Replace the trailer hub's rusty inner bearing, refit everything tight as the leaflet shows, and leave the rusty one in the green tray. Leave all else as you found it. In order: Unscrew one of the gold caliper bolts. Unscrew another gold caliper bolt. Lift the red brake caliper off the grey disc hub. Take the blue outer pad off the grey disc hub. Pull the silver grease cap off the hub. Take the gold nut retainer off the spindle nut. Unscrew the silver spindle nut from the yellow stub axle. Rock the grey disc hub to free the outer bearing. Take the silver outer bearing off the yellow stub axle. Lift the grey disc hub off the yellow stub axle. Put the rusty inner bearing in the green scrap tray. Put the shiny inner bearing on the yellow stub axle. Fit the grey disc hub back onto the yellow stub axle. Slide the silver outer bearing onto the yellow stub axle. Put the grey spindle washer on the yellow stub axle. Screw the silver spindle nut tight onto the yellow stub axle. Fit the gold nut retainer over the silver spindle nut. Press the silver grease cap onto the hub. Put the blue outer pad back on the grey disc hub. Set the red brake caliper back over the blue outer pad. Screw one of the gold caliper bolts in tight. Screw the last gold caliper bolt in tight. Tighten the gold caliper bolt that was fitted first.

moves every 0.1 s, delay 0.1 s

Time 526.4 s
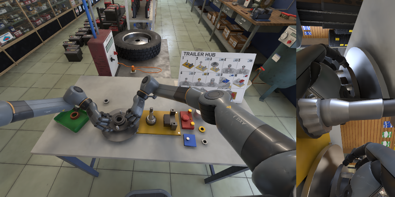C548 R474642340428567485511490401044t519504623i527587624m506543572r487541564e556580311 L454645334572568515470510595045t522496624i527413625m506456566r487459559e391564284 E498549

Lm500500502r500499502
R497501499m500500499 L506496502m500500504r500500503
R499496499m500500498r500500499 L502493501r500500503
R500487500501500499500r500500498 L497488500m500500502
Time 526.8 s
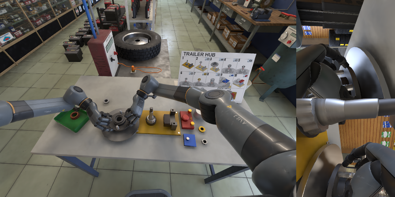C548 R474641340428567485511490401037t517510623i527583625m506543570r487541563e556580311 L454644334572567515470511595044t520495624i527413625m506456569r487459561e390564284 E498549

R499474500502500493500t500504500i500495500m500500497r500500497 L495476500
R498463499503500487500t500493500i501508500m500500505r500499505 L494466500500502501500t499503500i501496500m500500505r500501505
R497459496503500485500 L497462506501512506500t499504500m500500505e505477509
R497474496502500490500r500500505 L499476507501513507500e510485514
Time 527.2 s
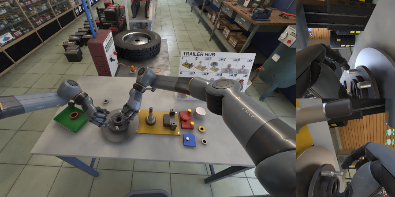C548 R473628340440579488510492401038t517509624i527584625m506543573r487540566e559568315 L451631335571569511477509597039t517492624i527416625m506456574r487460566e389556284 E498549

R499491499501500496500 Le506494508
hold
hold
hold
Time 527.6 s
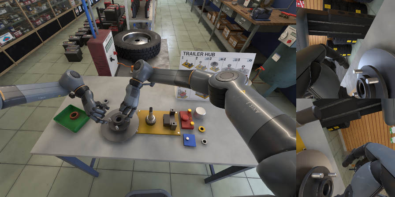C548 R473626339443581489509493401041t517507623i527586624m506543574r487540567e559565315 L451629336569572507482508598041t517493624i527415625m506456575r487460567e390554286 E498549

R501509501499500505500 L499509495500493496500
R502515502498500507500 L499514493499489494500
R500495499500500498500 L500496501500503501500
R497471493504500487500 L502473514503522511500
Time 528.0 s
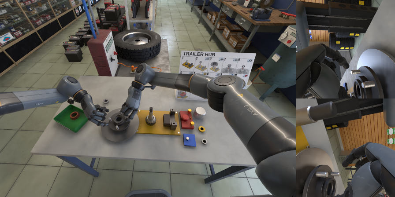C548 R473627339440579488510492401041t517507623i527586624m506543574r487540567e559567315 L451630335571570510478509597041t517493624i527415625m506456575r487460567e389556284 E498549

R499468480509500481500 L506470522507534518500
R503478466512500480500 L509478525510540520500
R506488458514501482500 L510483526513542520500
R506497456515501483500 L510484525516541518500e543473527
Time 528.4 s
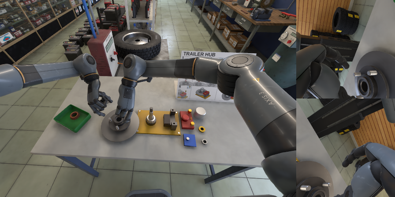C548 R474618327466594504508507401041t517507623i527586624m506543574r487540567e562550316 L453621344549586487533495594041t517493624i527415625m506456575r487460567e406548300 E498549

R505500455514502484500 L508486523519541514500
R505500454514503485500 L507487522520542510500
R505501454514503485500 L507491520518542506500
R505501458513503486500 L508495518516543502500
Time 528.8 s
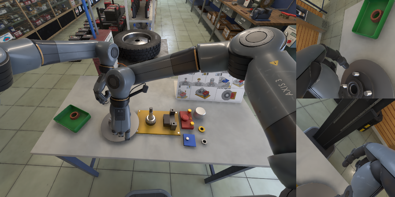C548 R477619308489596527508528404041t517507623i527586624m506543574r487540567e558535315 L456617354529595489582481554041t517493624i527415625m506456575r487460567e416537305 E498549

R503501475508502491500e481479495 L508498516513545499500
R501500492502501497500e493493498 L508500515511546498500
Re500500500 L510503514508547496500
L511505513505547496500
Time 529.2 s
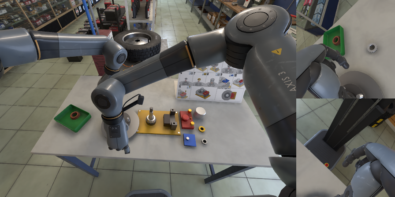C548 R479619302497594535509535407041t517507623i527586624m506543574r487540567e553530314 L459617360525596486595473485041t517493624i527415625m506456575r487460567e415532303 E498549

L511507511503547496500
L510508509501547496500e491501495
L509508509500548496500
L510509509499548497500
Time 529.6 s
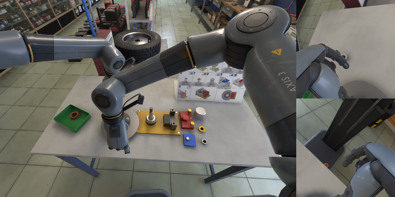C548 R479619302497594534509534407041t517507623i527586624m506543574r487540567e553530314 L464621364517595472560468426041t517493624i527415625m506456575r487460567e411533301 E498549

L511510508499548497500
L512510508498548497500
L512510508497548498500
L511510507497544498500
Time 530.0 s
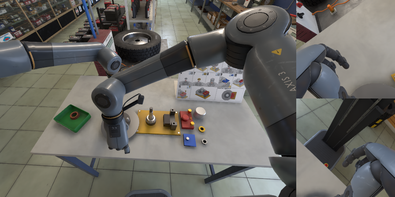C548 R479619302497594534509534406041t517507623i527586624m506543574r487540567e553530314 L468625367496593463494463407041t517493624i527415625m506456575r487460567e410541302 E498549

L507506504499527499500
hold
L500499500500501499500
hold
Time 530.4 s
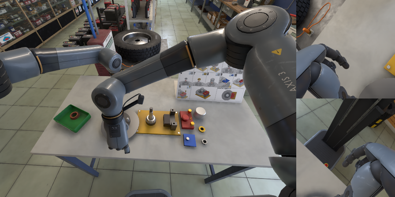C548 R479619302497594534509534406041t517507623i527586624m506543574r487540567e553530314 L470626369488593464471462412041t517493624i527415625m506456575r487460567e411544303 E498549

hold
hold
hold
R501500500 L501501500
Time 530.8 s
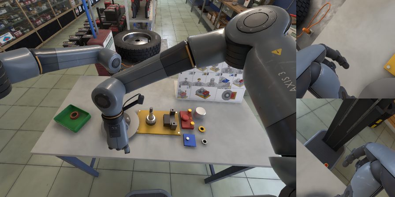C548 R479619302497594534509534406041t517507623i527586624m506543574r487540567e553530314 L470626369489593464471462412041t517493624i527415625m506456575r487460567e411544303 E498549

R501500500
hold
hold
Lt505498500i500496500m500500501
Lt531481499i502485498m500501515r500501506
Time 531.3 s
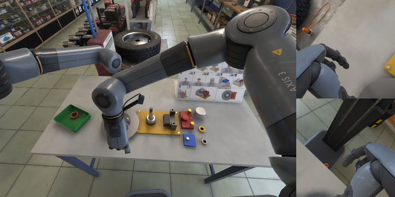C548 R479619302497594534509534406041t517507623i527586624m506543574r487540567e553530314 L470626369489593464472462412041t518493624i527414625m506456575r487460567e411544303 E498549

R500500500 Lt552457487i504462487m500471545r500493531
Lt548436469i505453476m500419542r497453551
Lt517428456i504464477m500400511r492402526
Lt488444463i502482485m500427484r492412500
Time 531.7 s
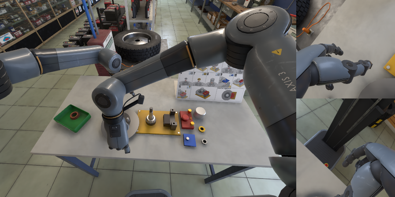C548 R479619302497594534509534406041t517507623i527586624m506543574r487540567e553530314 L470626369489593464472462412038t578428595i532365604m506382624r484411621e411544303 E498549

Lt481469480i501492493
Lt489490494i500499499m500493494
Lt500500499i498517511m500509505r500501501
Lt502502502i496541514m500532513r502519510
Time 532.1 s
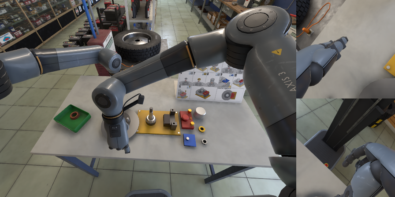C548 R479619302497594534509534406041t517507623i527586624m506543574r487540567e553530314 L470626369489593464472462412023t562399575i533364603m506355609r479363604e411544303 E498549

Lt504504504i495551505m500550507r504541510
Lt504505504i496539495m500547497r504549499
Lt501503502i498518495m500527493r503536492
Lt502502501i499506496
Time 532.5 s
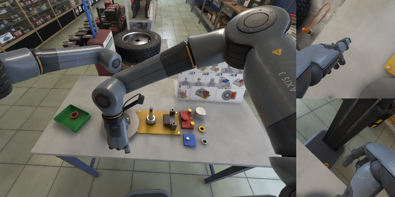C548 R479619302497594534509534406041t517507623i527586624m506543574r487540567e553530314 L470626369489593464472462412000t566404579i527417606m506411613r484416608e411544303 E498549

Lm500504498
Lm500502498
Rt505502501i500504500m500500501
Rt531519499i501512499m500503517r500499506
Rt552544487i504536489m500528544r500509533
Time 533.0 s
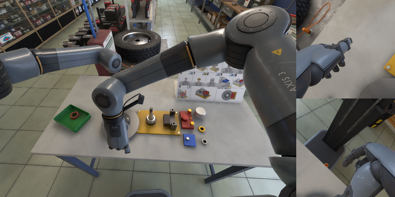C548 R479619302497594534509534406041t521508624i527588624m506543576r487540567e553530314 L470626369489593464472462412000t567405579i527419604m506415611r484421606e411544303 E498549

Rt548565468i505544479m500579542r497550551
Rt516572456i504534480m500598512r492593529
Rt487556463i502517487m500578480r492591494
Rt481530481i501509492r495554477
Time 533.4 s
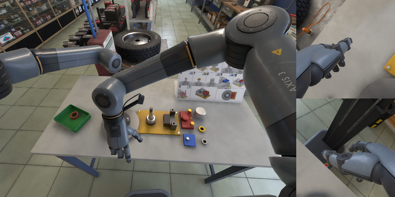C548 R479619302497594534509534406033t576583586i532634605m506632619r482611619e553530314 L470626369489593464472462412000t567405579i527419604m506415611r484421606e411544303 E498549

Rt489510495i500502498m500510490r498517487
Rt498501500i498485508m500492506r500500499
Rt503497502i496461512m500467516r502480512
Rt504496503i495451503m500446511r504456513
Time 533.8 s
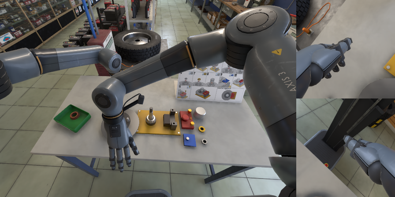C548 R479619302497594534509534406019t561601576i532628607m506645608r479639602e553530314 L470626369489593464472462412000t567405579i527419604m506415611r484421606e411544303 E498549

Rt505495503i497463495m500450500r505448503
Rt504496502m500471495r503460494
Ri499494497m500489496
Rm500495497
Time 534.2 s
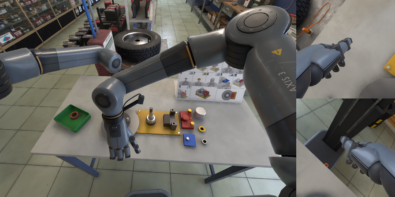C548 R479619302497594534509534406000t566596579i527583606m506588614r484582607e553530314 L470626369489593464472462412000t567405579i527419604m506415611r484421606e411544303 E498549

Rr500499499
R493503494503500500500 L501503494498500501500
R481510484508500501500 L502508482496500502500
R472515476512500501500 L502512474494500502500
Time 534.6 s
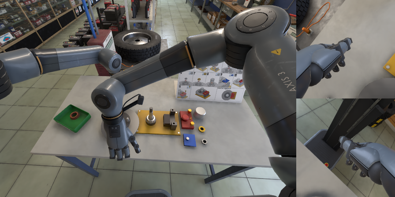C548 R476620301497593537508538408000t567595579i527581605m506585611r484579606e548529313 L470627367488592462472460413000t567405579i527419604m506415611r484421606e410544303 E498549

R469516473514500501500 L501513472493499502500
R470515473514500501500 L501513472492499502500e500500500
R471515474513500502500 L502514472492499502500e500500500
R478512481510500502500 L503514476494499502500
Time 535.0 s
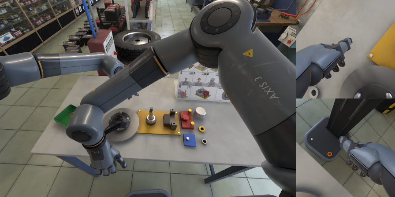C548 R464627291496583556508556418000t567595579i527581605m506585611r484579606e526525306 L471633354485587452474450417000t567405579i527419604m506415611r484421606e410545303 E498549

R490506491 L501515481496500501500
L500515487498500501500
L499516491
L499514491
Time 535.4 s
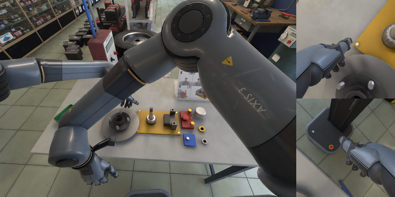C548 R459629287495579562507562422000t567595579i527581605m506585611r484579606e521525304 L471639346484584448476446420000t567405579i527419604m506415611r484421606e409547302 E498549

L496511489
L495507487
L495503485
L494502483
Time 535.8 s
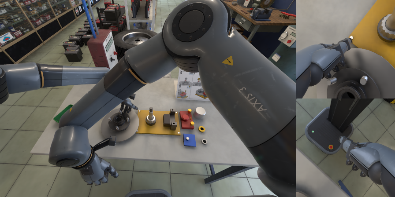C548 R459629287495579561507562421000t567595579i527581605m506585611r484579606e521525304 L469643342484584449476446419000t567405579i527419604m506412610r484421606e407547301 E498549

L493503479m500506501
L493502477498500500500m500508501
L493502477m500509501
L493502477m500510501
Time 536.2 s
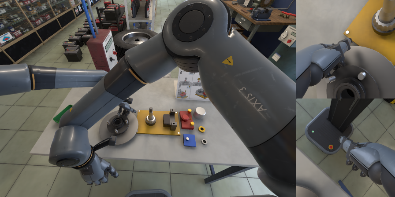C548 R459629287495579561507561421000t567595579i527581605m506585611r484579606e521525303 L467643335484585449475447419000t567405579i527419604m506409611r484420606e402545297 E498549

L493503477m500512500
L494502480m500514500
Lm500514499
L499501492m500514499
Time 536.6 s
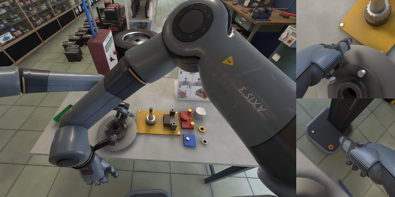C548 R459629287495579561507561421000t567595579i527581605m506585611r484579606e521525303 L465643329484585449475447419000t567405579i527419604m506411612r484421606e400544294 E498549

Lm500513498
hold
Lm500510497
hold
